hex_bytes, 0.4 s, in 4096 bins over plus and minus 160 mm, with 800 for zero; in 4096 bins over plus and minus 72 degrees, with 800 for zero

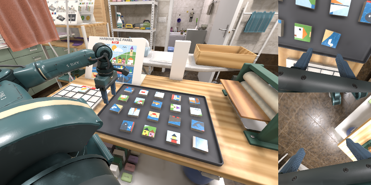R 486 98 -110, 0 100 0, -66 0 75, 110. L -139 329 453, 0 100 1, -30 1 -95, 62. Base. Head 49 34. Camera 1196, 0 56 83, 100 0 0

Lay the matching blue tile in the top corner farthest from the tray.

800800800800800800000D659AF8057F180A7F06F9800800800800800
